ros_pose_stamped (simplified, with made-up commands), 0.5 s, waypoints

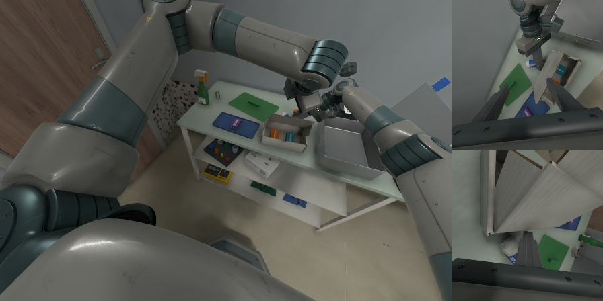R 788 -14 753, -7 62 -79, -9 78 62, 0. L 669 7 947, 68 8 -73, -55 -60 -58, 92. Base. Camera 126 30 1267, 57 25 -78, 41 -91 0
right_pose: {position: {x: 0.7881, y: -0.0137, z: 0.7526}, orientation: {x: 0.051, y: -0.943, z: -0.327, w: 0.018}}
right_gripper: {position: 0.0000}
left_pose: {position: {x: 0.6687, y: 0.0073, z: 0.9467}, orientation: {x: -0.838, y: 0.403, z: -0.312, w: 0.195}}
left_gripper: {position: 0.0919}
base: {forward: 0.0000, left: 0.0000, turn_left: 0.000}

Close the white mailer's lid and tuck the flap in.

right_pose: {position: {x: 0.7811, y: -0.0137, z: 0.7515}, orientation: {x: 0.053, y: -0.943, z: -0.327, w: 0.019}}
left_pose: {position: {x: 0.6743, y: 0.0086, z: 0.9324}, orientation: {x: -0.838, y: 0.401, z: -0.314, w: 0.199}}
base: {forward: 0.0001, left: 0.0000, turn_left: 0.000}
